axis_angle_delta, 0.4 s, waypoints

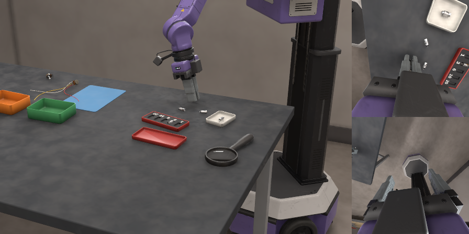R 422 40 309, 0 0 -100, 0 -100 0, 94. L 511 384 31, -19 18 -97, 69 73 0, 9. Camera 943 1837 628, -23 -89 -40, -97 25 0

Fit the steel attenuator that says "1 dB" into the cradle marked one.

right position: 0.0 0.0 0.0
left position: 2.6 4.2 3.4; rotation: 0.00 -0.01 -1.00 30.1; gripper: 0.8
